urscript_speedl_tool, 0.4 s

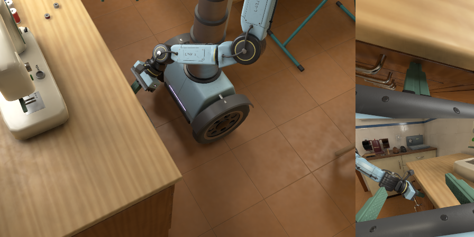R -172 888 994, 20 7 -98, -97 -14 -21, 110. L -141 1121 738, -63 67 -39, -53 0 85, 0. Camera 1177, 3 87 50, 100 -4 0

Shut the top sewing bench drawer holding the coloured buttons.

speedl(in_tool([0.000, 0.000, 0.000, 0.00, 0.00, 0.00]), a=5) # right
rq_move(0) # right
speedl(in_tool([-0.011, -0.001, -0.006, 0.01, -0.03, 0.01]), a=5) # left
rq_move(220) # left
